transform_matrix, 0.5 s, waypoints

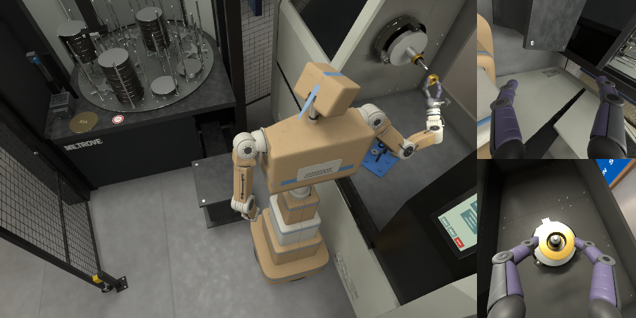R 233 -771 1330, 82 -24 52, -3 -92 -39, 50, tips 0 -34 146, 0 33 146. L 146 266 776, 79 -12 -60, 59 40 70, 126, tips 0 75 146, 0 -74 147. Base. Camera -732 432 2433, 57 -9 -82, -24 -97 -6
right matrix: -0.575 -0.026 0.817 0.233 -0.301 -0.922 -0.241 -0.771 0.760 -0.385 0.523 1.330; gripper: 0.050; thumb: 0.000 -0.034 0.146; index: 0.000 0.033 0.146
left matrix: -0.154 0.593 0.790 0.146 0.909 0.398 -0.121 0.266 -0.387 0.700 -0.601 0.776; gripper: 0.126; thumb: 0.000 0.075 0.146; index: 0.000 -0.074 0.147
base: 0.000 0.000 0.000

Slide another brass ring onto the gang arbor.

right matrix: -0.617 -0.014 0.787 0.278 -0.305 -0.918 -0.255 -0.776 0.726 -0.397 0.562 1.345; gripper: 0.036; thumb: 0.000 0.000 0.134; index: 0.000 -0.016 0.123
left matrix: -0.154 0.593 0.790 0.147 0.910 0.398 -0.121 0.267 -0.386 0.700 -0.601 0.776
